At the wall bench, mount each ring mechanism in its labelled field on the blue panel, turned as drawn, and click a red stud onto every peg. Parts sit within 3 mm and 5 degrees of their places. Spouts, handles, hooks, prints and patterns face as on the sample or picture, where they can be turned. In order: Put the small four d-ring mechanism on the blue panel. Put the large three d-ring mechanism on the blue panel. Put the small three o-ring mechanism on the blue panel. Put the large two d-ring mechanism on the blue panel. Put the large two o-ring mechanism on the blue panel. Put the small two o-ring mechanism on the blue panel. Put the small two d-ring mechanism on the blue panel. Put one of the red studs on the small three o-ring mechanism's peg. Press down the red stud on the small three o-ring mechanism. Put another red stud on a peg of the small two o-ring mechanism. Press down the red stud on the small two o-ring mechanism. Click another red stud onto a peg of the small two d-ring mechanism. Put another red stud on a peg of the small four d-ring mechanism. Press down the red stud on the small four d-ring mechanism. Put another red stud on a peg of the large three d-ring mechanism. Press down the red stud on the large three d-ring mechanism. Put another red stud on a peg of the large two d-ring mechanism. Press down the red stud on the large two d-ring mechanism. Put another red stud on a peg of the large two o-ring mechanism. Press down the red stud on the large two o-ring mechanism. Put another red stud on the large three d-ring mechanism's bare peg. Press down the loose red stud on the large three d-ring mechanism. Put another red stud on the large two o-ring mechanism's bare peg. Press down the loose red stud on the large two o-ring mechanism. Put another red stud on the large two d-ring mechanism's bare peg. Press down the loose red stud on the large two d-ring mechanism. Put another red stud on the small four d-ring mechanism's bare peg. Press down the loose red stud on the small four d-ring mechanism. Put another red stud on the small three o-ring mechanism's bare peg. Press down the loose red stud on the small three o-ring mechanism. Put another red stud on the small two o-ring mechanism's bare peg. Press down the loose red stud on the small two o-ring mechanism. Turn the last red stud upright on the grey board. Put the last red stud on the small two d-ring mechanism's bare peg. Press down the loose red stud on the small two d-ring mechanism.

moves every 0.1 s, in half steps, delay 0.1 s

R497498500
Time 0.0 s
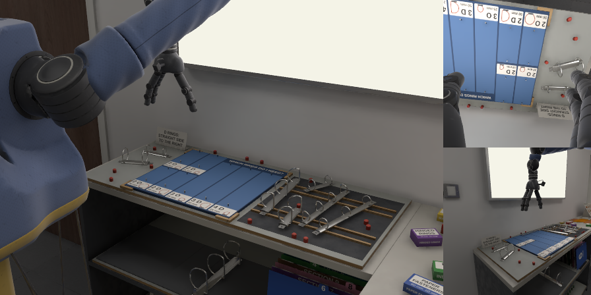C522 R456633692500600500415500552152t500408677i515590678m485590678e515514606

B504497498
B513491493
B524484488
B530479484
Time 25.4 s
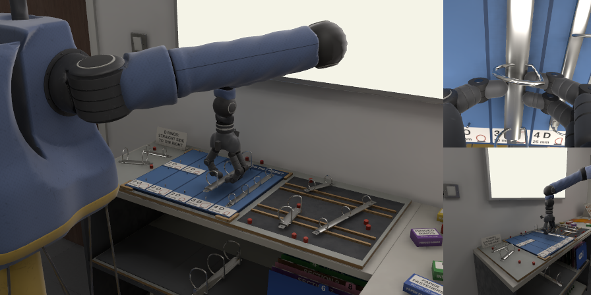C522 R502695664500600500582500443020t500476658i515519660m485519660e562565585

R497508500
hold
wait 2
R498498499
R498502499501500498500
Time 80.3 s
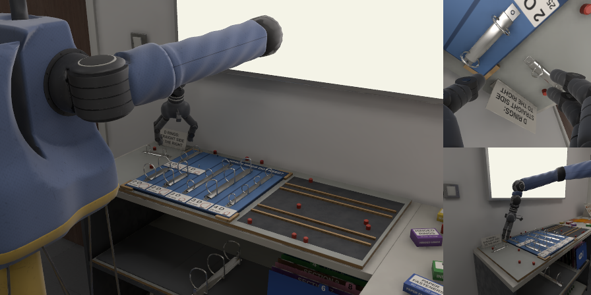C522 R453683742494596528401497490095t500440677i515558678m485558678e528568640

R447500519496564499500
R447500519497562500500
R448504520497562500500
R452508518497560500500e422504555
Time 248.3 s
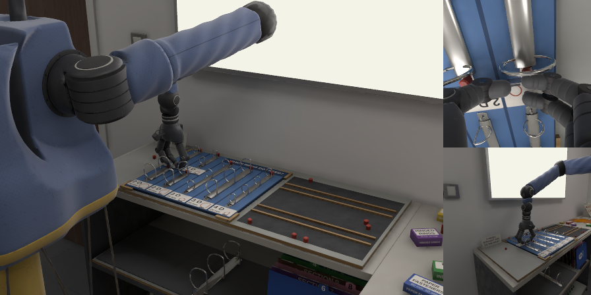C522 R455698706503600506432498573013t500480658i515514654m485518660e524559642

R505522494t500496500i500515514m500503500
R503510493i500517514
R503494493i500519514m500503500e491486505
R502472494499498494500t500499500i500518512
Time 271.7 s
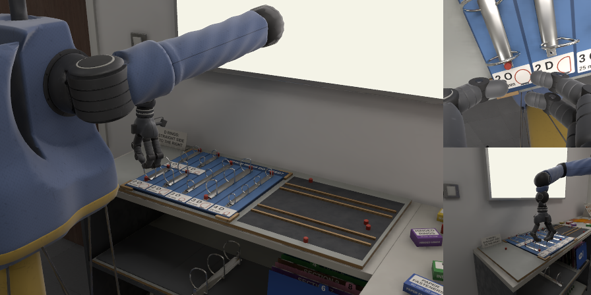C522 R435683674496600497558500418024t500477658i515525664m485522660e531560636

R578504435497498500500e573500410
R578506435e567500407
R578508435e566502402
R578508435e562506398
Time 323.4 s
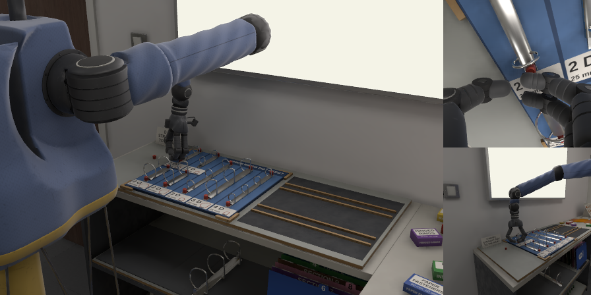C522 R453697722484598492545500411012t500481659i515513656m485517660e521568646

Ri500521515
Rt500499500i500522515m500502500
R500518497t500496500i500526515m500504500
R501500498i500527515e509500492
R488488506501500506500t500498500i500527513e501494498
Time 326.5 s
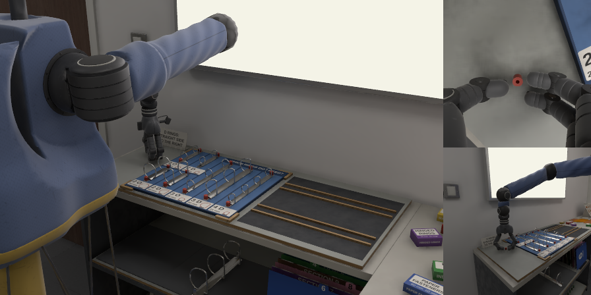C522 R431702736500600500539500408022t500477659i515522660m485521660e497569663

Rt500502500i500496500m500496500
Ri500495500m500495500
Rt500503500i500495500m500495500
Rt500504500i500495500m500495500
Rt500504500i500495500m500495500
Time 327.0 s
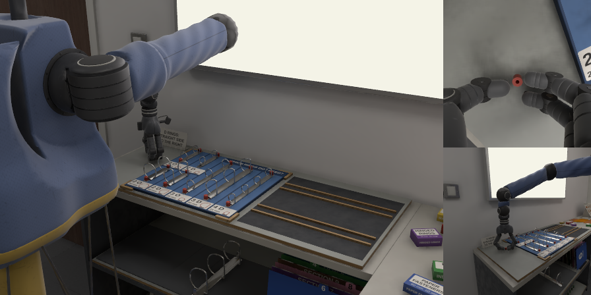C522 R431702736500600500539500408016t500479659i515517660m485517660e497569663

Rt500504500i500495500m500495500
Rt500504500i500495500m500495500
Rt500499500i500499500m500495500
Rt500500499i500499499m500500499
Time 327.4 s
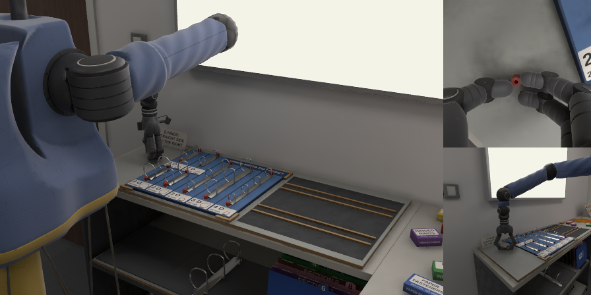C522 R431702736500600500539500408006t500483659i515513661m485511660e497569663

Rt500502498i500497498m500500499
Rt500505497i500496497m500499498
Ri500496498m500498499
Rt500505498i500495498m500497499
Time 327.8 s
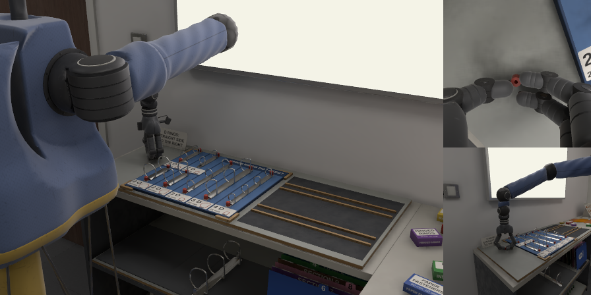C522 R431702736500600500539500408005t500484658i515512660m485510659e497569663

hold
hold
Rt500505498i500494497m500499500
hold
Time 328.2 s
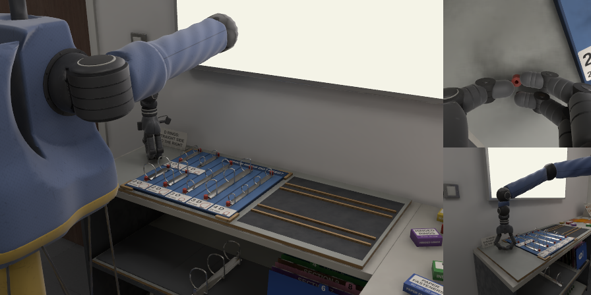C522 R431702736500600500539500408003t500484658i515513661m485507658e497569663

hold
hold
hold
R498482499
R498462499500502500500
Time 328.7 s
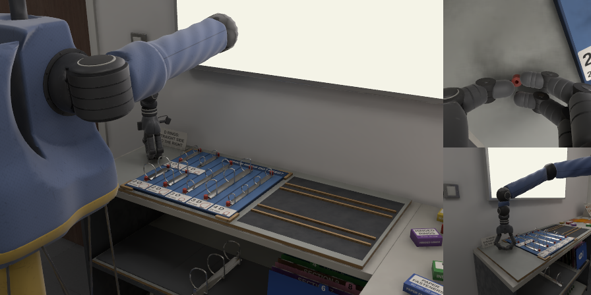C522 R431702736500600500539500408002t500485659i515513661m485506658e497569663

R503438493500514500500
R510422485500524500500e522458482
R524424468500532500500
R538434453500534500500
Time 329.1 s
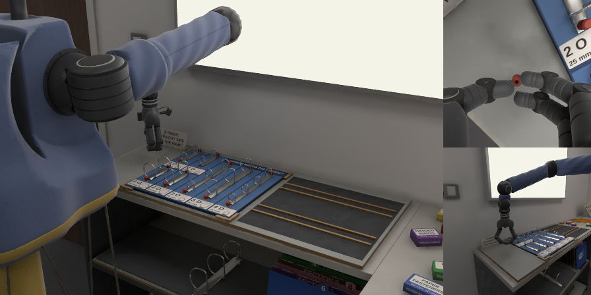C522 R432690735500600501530501405002t500485659i515513661m485506658e500562660

R549456439500536500500
R555476431497536500500e567488449
R559490427497536500500e557468448
R557496426497536500500e557472446
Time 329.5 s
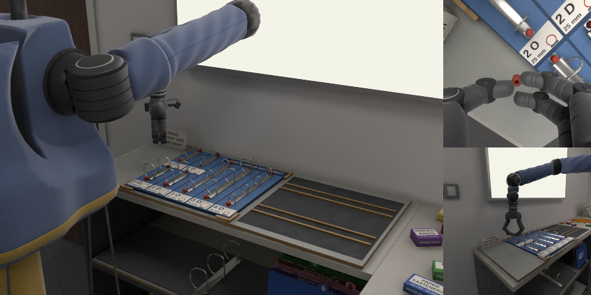C522 R443680722500600501504501400002t500485659i515513661m485506658e515556650

R557500426498536499500e562494442
R557502426498536499500e565506439
R557500426497536500500
R559500427497536500500
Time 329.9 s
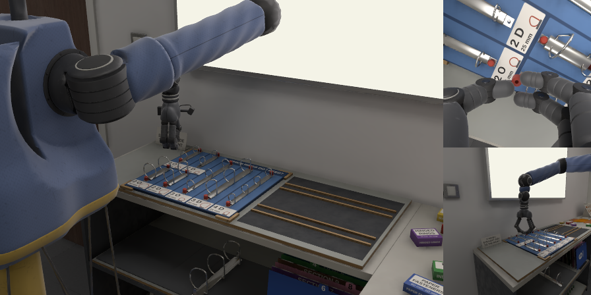C522 R456680706500600501476501403002t500485659i515513661m485506658e528553636

R557500426497536500500
R557500426498536499500e559508427
R557500426500536500500e556504421
R556498427500536500500
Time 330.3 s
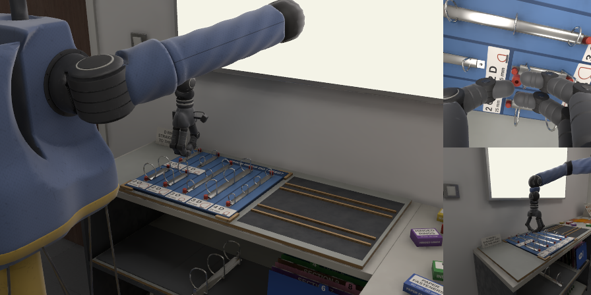C522 R469680690500600501450501413002t500485659i515513661m485506658e542554620

R559498427498536499500
R559498427497536500500
R556500427497536500500e545508413
R556500427498536499500e540506412
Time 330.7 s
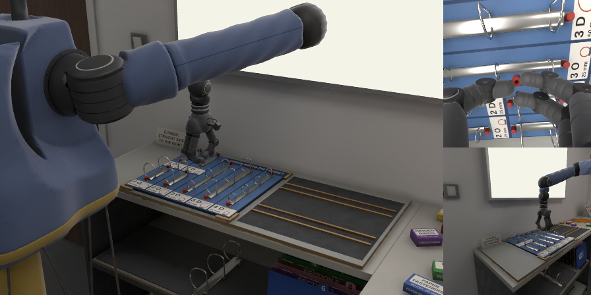C522 R483681673500600501428500430002t500485659i515513661m485506658e554556601

R556498427498536499500e538510408
R557498426498536499500e538508399
R559500427498536499500e533510398
R559500427498536499500e529512397
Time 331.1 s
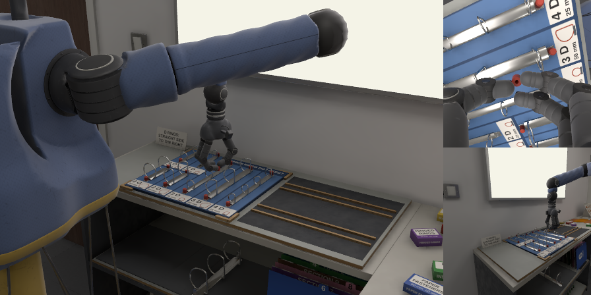C522 R496681657500600501412500453002t500485659i515513661m485506658e562557581

R558498428498536499500e526512395
R556498427500536500500e519514390
R556498427500536500500e515514389
R556498427498536499500e512516389
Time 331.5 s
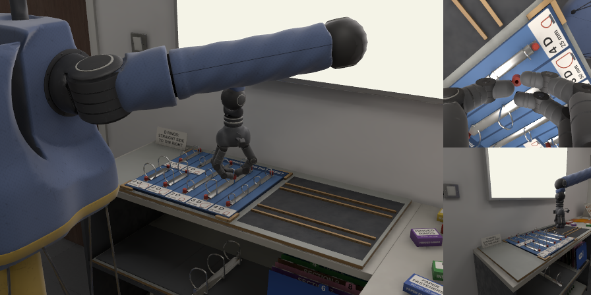C522 R510681641500600501402500479002t500485659i515513661m485506658e567559557

R559498427498536499500e505518391
R559500427498536499500e501520390
R556500427498536499500e498520388
R556500427498536499500e493522391
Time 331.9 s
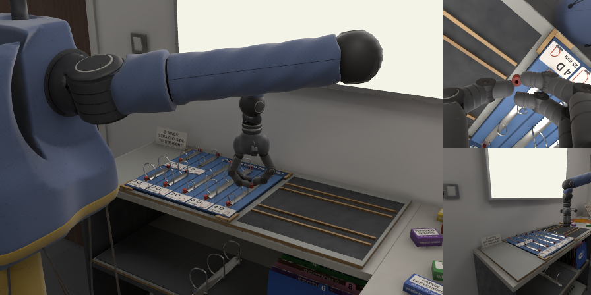C522 R523682625500600501400500506002t500485659i515513661m485506658e569563533

R559498427498536499500t500504498i500493497e487522392
R559498427498536499500e483522394
R557500426498536499500e479526396
R556502427498534499500e476528406
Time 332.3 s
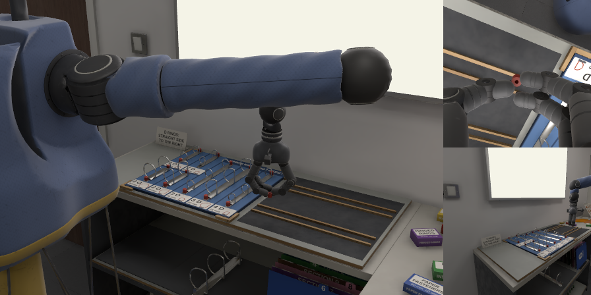C522 R536682609500600501406499534002t500485659i515513661m485506658e566567509

R555514431498534499500e475530413
R551526436498536499500
R540538450500532497500
R525546466500526497500
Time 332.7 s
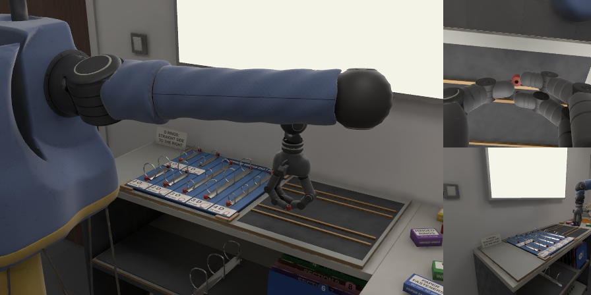C522 R549686594499600500418499557002t500485659i515513661m485506658e561573490

R511542483498516499500
R501530493501508498500
R497514497513502490500
R495502496524500483500
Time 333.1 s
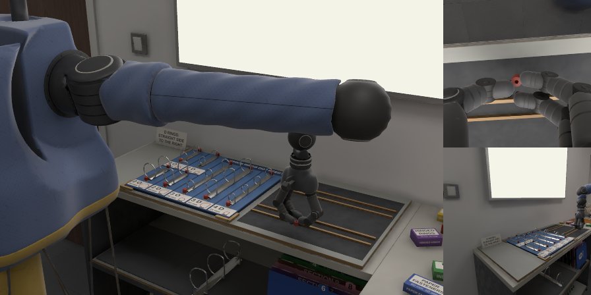C522 R553695589500600500427500568002t500485659i515513661m485506658e559577486

R494498495528500481500
R493498497529500480500
R494500498529500480500
R494500498529500480500
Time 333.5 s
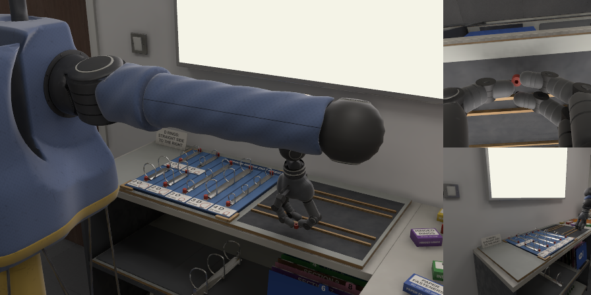C522 R553696588513597518427497568002t500485659i515513661m485506658e551582470

R494500498529498480500
R494500498532498480500
R494498498532500480500
R494500495529500480500e429506419
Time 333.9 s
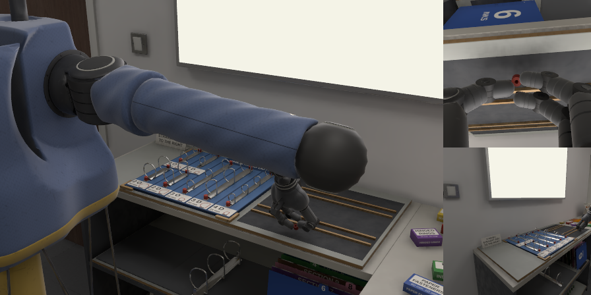C522 R553697589526589538426494567002t500485659i515513661m485506658e538587452

R495500496529500480500e437494431
R495500496532500480500
R495500496532498480500
R497500495530498478500
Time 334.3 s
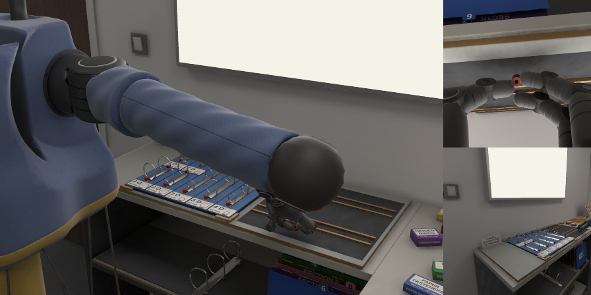C522 R552698589538575554425491566002t500485659i515513661m485506658e526588439

R497500495528500481500
R497500497525500482500t500505498i500492496m500499500e508500506
R497498497520500485500e535484530
R497498497512500492500
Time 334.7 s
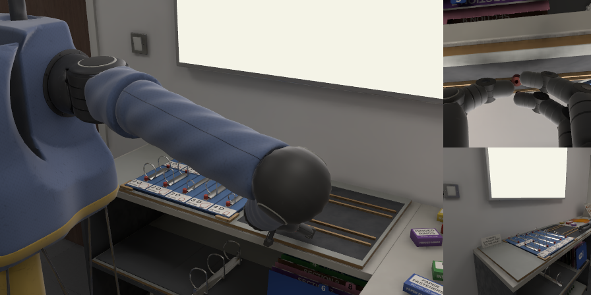C522 R552698588547557567423488563002t500485659i515512661m485506658e523589436

hold
R499496502
hold
hold
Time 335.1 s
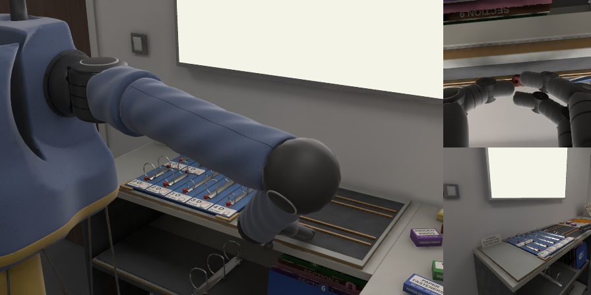C522 R552698588549552570423488563002t500485659i515513661m485505658e526588438

hold
R497496500
hold
hold
R497498500507500495500e532488531
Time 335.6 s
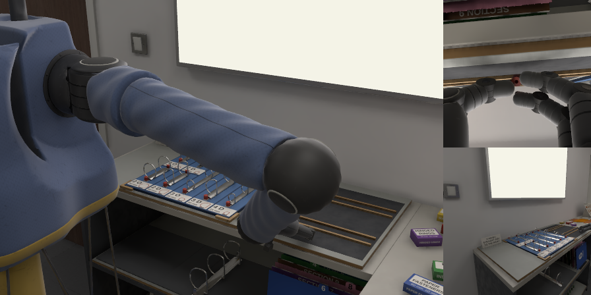C522 R552698588549552570423488563002t500485659i515513661m485505658e526588438

R497500500513500490500e556484558
R498504499514500489500
R498500499513502490500
R496498499508502493500
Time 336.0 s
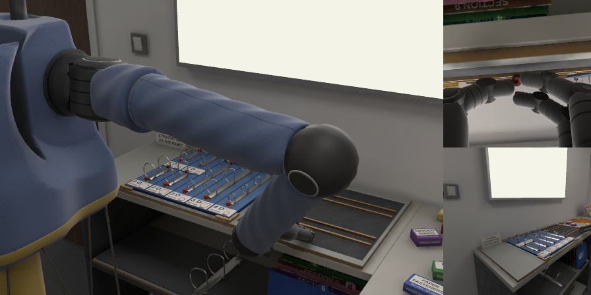C522 R552698588551543574422487561002t500485659i515513661m485505658e535585448

hold
hold
hold
R497500500
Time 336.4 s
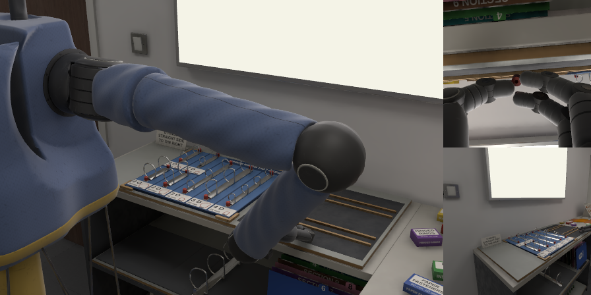C522 R552698588552540575422487561002t500485659i515513661m485505658e539586453

R497504500
R497506500
R498506499
R498506499
